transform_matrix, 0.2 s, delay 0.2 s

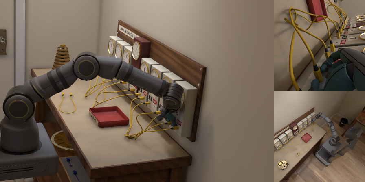R 627 -59 104, 48 2 -88, -4 100 0, 10, tips 15 25 90, 14 58 92, 5 38 57. Base. Camera -147 -1386 760, 40 86 -33, 92 -39 9
matrix: -0.877 -0.040 0.479 0.627 -0.037 0.999 0.016 -0.059 -0.479 -0.003 -0.878 0.104; gripper: 0.010; thumb: 0.015 0.025 0.090; index: 0.014 0.058 0.092; middle: 0.005 0.038 0.057
base: 0.000 0.000 0.000

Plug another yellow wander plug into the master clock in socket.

matrix: -0.894 0.008 0.447 0.606 0.007 1.000 -0.005 -0.058 -0.448 -0.001 -0.894 0.132; gripper: 0.016; thumb: 0.014 0.018 0.091; index: 0.014 0.057 0.092; middle: 0.005 0.036 0.062
